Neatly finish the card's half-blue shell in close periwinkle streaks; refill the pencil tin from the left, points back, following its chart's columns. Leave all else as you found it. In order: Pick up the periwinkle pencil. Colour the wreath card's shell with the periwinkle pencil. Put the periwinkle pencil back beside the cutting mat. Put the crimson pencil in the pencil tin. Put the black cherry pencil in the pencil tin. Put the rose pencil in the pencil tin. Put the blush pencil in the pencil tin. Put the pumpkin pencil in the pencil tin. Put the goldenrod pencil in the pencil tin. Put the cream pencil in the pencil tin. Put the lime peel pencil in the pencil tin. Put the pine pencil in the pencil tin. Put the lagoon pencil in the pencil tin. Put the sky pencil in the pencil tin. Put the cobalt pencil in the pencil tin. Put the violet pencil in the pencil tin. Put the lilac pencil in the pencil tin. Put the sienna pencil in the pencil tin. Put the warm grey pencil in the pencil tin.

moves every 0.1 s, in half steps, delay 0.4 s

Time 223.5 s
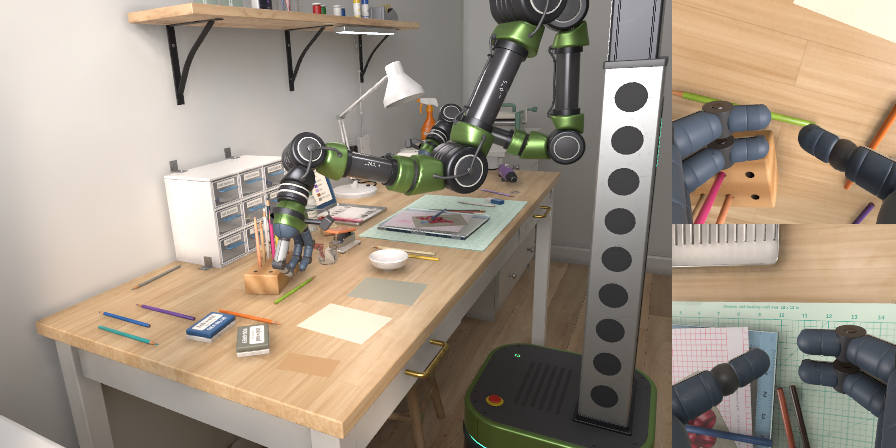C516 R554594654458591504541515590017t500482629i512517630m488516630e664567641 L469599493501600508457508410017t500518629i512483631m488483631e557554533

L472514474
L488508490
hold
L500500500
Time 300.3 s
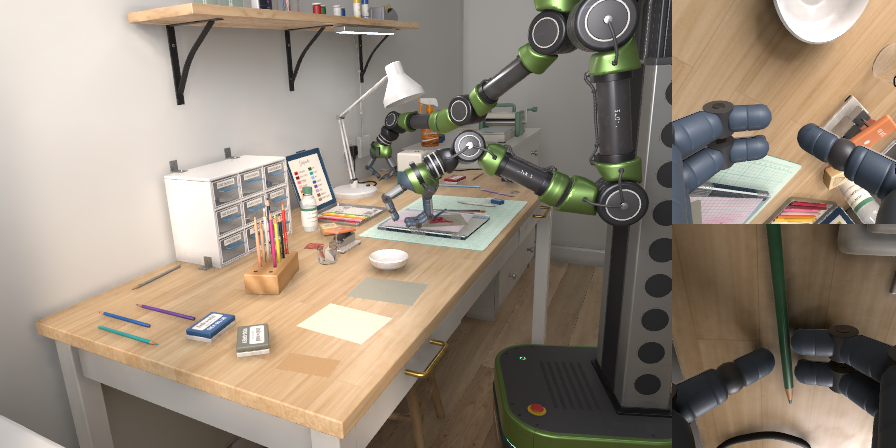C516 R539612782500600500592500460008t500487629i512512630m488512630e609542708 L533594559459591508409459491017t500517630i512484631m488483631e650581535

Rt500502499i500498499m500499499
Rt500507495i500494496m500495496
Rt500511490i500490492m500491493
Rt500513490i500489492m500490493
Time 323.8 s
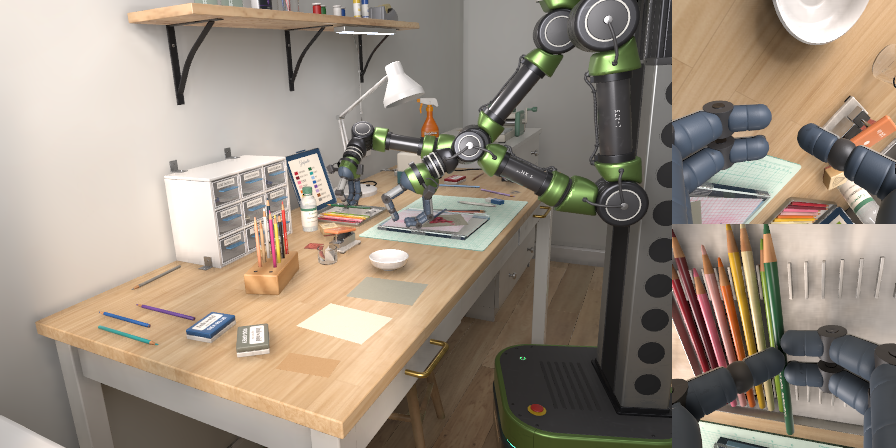C516 R502606654488597479550524583000t500492628i512507630m488507630e601563660 L533594559459591508409459491017t500517630i512484631m488483631e650581535

R504524499500502500500
R504524499500502500500
R503520500
R501514499
hold
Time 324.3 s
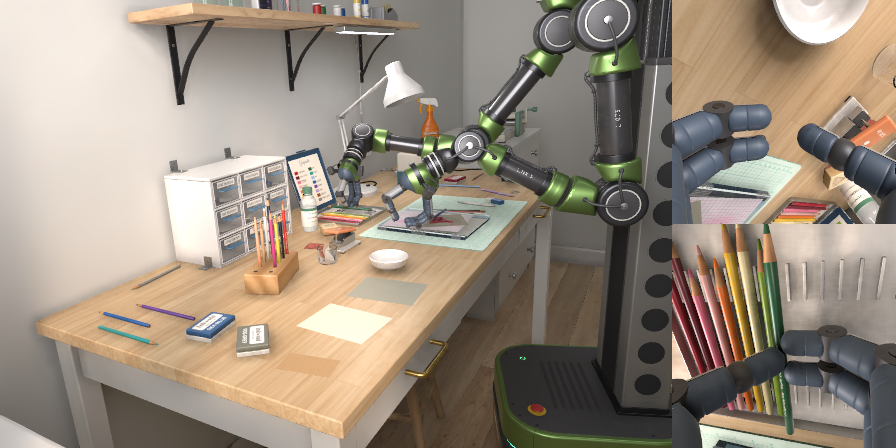C516 R502608654488597479550524583000t500492628i512507630m488507630e602563660 L533594559459591508409459491017t500517630i512484631m488483631e650581535

R503504500t500511492i500492495m500492496
R503502500t500504498i500497499m500497499
Rt500499500i500501500m500501500
Rt500498500i500502500m500502500
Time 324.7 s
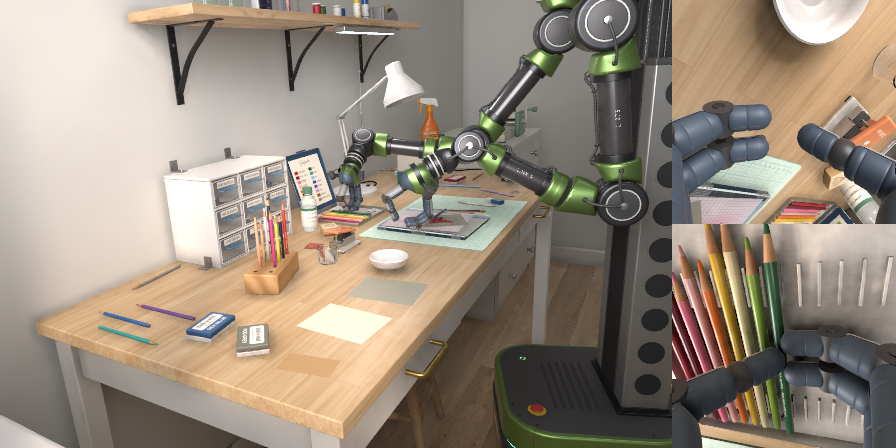C516 R502611653488597479551524583000t500492628i512507630m488507630e602564660 L533594559459591508409459491017t500517630i512484631m488483631e650581535

Rt500496500i500504500m500504500
Rt500495500i500505500m500505500
Rt500495500i500506500m500505500
Rt500497501
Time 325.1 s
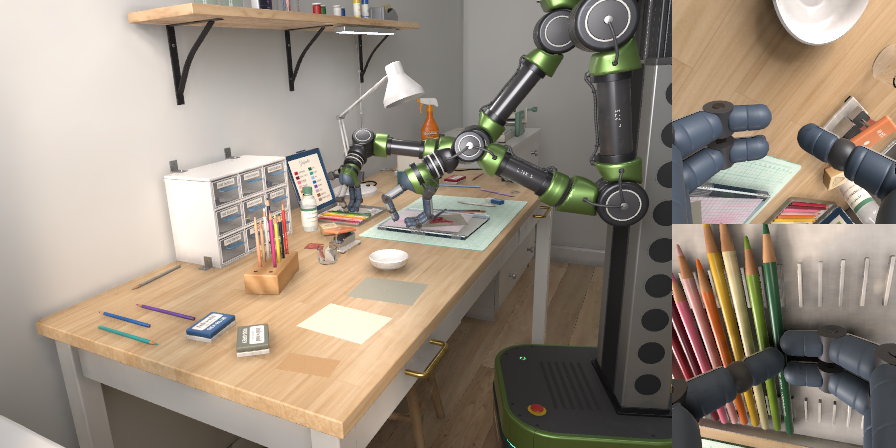C516 R502612653488597479551524583000t500491628i512507630m488507630e602564660 L533594559459591508409459491017t500517630i512484631m488483631e650581535

Rm500503501
Ri500502501
hold
hold
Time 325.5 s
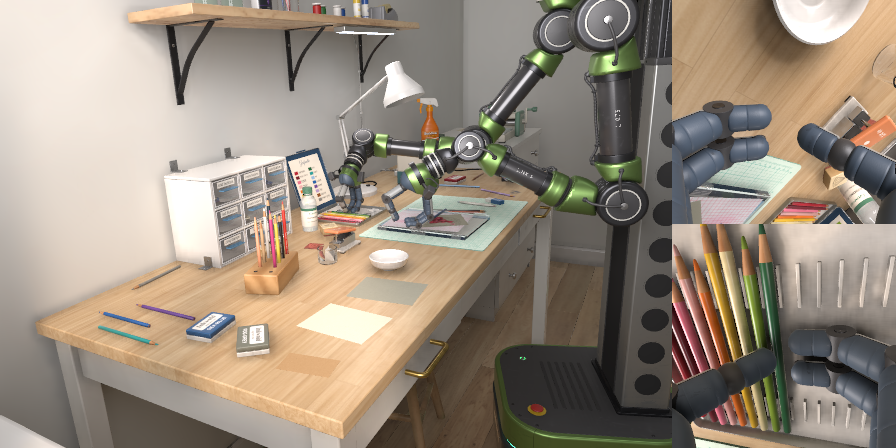C516 R502612654488597479551524583010t500485629i512513630m488513630e602564660 L533594559459591508409459491017t500517630i512484631m488483631e650581535

R506488494 L504492499499498499500
R512476486500498503500t500497500i500503500m500503500 L511488497499494496500
R526460464500492506500i500502500 L526490498499484487500
R544448439503482511500 L544500497499474476500
R563440412507472519500 L564508495499460465500
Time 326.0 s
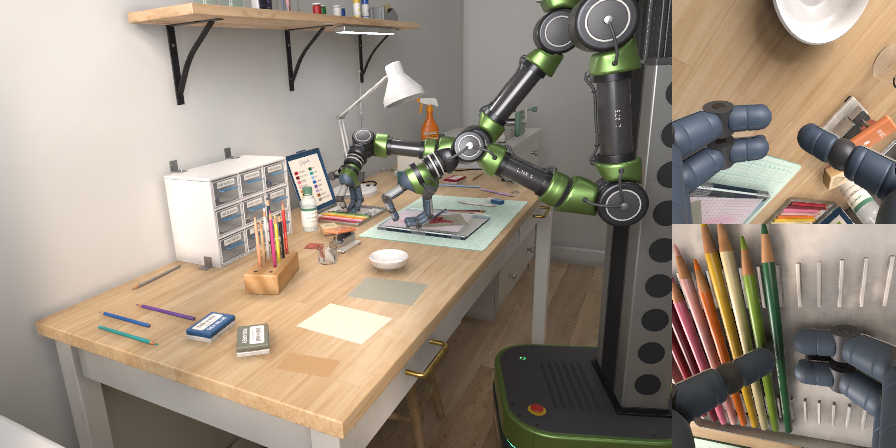C516 R502612654488597479551524583012t500485629i512514631m488514631e602564660 L533594559459591508409459491017t500517630i512484631m488483631e650581535

R579436394511464526500 L575512492501452458500
R585428386516462532500 L575504489503448456500
R585420389520464533500 L570496486502450459500
R579414400522468532500 L557488484502458465500
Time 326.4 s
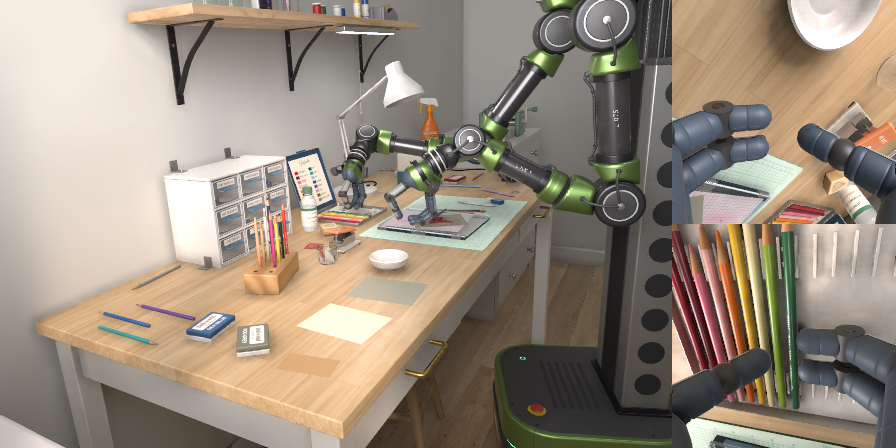C516 R507605647485597479545525586017t500482629i512516631m488517631e608568656 L537593558466594504407467482017t500517630i512484631m488483631e648581535

R570414411519474529500 L544488486504466472500
R558426428515480524500 L527494488503476480500
R545440443511486517500 L516502490503486489500
R532464461507492510500 L509506495
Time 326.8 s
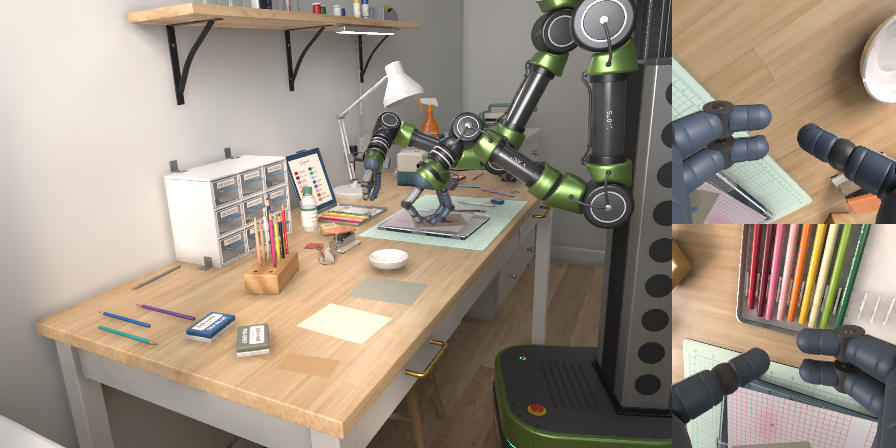C516 R520593629472595484522522595017t500482629i512516631m488517631e621575649 L550594556488599499411489456017t500517630i512484631m488483631e642582537

R520480475504494507500 L504504499500498497500
hold
hold
R501500499500500500500
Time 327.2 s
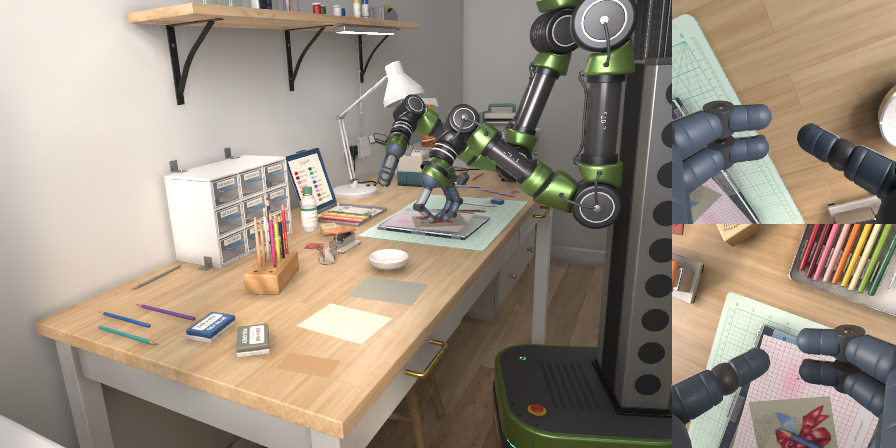C516 R529582618460591489509516598017t500482629i512516631m488517631e627577645 L555593554499600500417499444017t500517630i512484631m488483631e639582538

hold
hold
R503498500
B501503501
